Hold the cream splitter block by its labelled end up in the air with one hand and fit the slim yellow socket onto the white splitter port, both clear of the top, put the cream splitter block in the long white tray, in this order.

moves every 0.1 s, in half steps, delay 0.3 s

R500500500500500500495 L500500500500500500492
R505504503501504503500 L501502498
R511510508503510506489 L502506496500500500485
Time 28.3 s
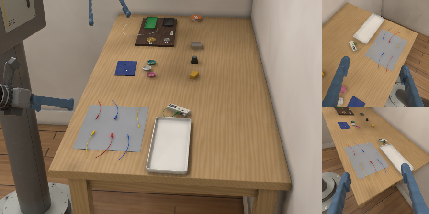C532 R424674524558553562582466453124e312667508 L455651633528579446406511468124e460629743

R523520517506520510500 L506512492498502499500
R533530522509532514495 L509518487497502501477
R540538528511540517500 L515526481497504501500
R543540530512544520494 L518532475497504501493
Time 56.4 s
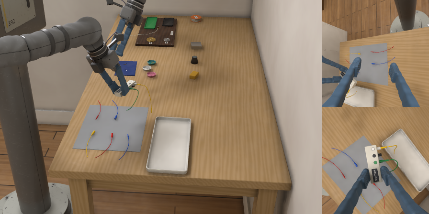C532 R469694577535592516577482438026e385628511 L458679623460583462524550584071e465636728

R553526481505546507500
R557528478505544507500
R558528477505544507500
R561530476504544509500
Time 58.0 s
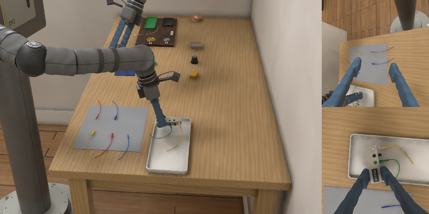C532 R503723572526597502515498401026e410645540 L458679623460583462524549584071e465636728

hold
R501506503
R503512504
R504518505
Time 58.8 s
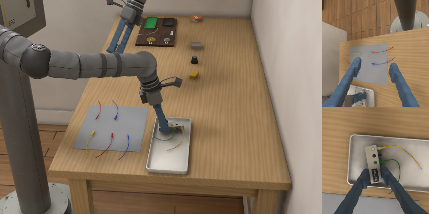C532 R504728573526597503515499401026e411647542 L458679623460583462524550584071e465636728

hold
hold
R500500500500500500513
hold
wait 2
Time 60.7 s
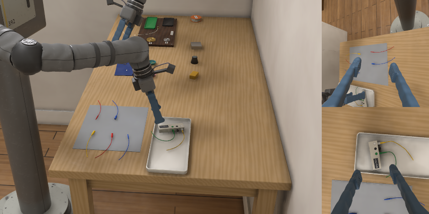C532 R496711574527596502515498401070e405637531 L458679623460583462524550584071e465636728

hold
hold
hold
hold
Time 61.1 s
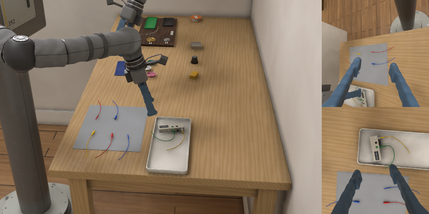C532 R492707574527596502515498401070e404635529 L458679623460583462524550584071e465636728

hold
hold
hold
hold
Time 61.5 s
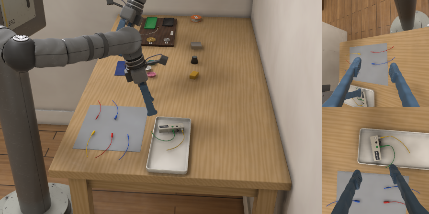C532 R492707574526596503515498401070e404635529 L458679623460583462524550584071e465636728

hold
hold
hold
hold
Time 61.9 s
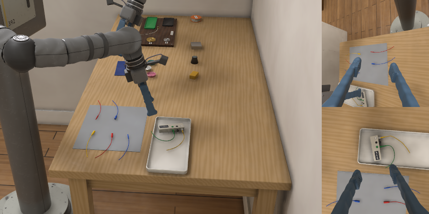C532 R492707574526596503515498401070e404635529 L458679623460583462524550584071e465636728

done
